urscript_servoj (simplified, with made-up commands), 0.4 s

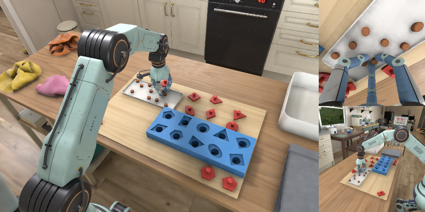R joints -8 38 74 -2 58 -10, 575 81 829, 0 0 -100, 94 33 0, 20, tips 0 -18 147, 16 9 147, -16 9 147. Torso joints 172. Base. Camera -78 -353 1526, 57 40 -71, 50 -86 -8
servoj([-0.1386, 0.6652, 1.2842, -0.0360, 1.0039, -0.1819])
rq_move(219)
set_thumb([0.000, -0.018, 0.147])
set_index([0.016, 0.009, 0.147])
set_middle([-0.016, 0.009, 0.147])
set_torso([0.172])
set_base([0.000, 0.000, 0.0000])

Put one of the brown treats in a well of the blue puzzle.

servoj([-0.0704, 0.5621, 1.4023, -0.0207, 0.9871, -0.2567])
rq_move(223)
set_thumb([0.000, -0.017, 0.146])
set_index([0.014, 0.008, 0.146])
set_middle([-0.014, 0.008, 0.146])
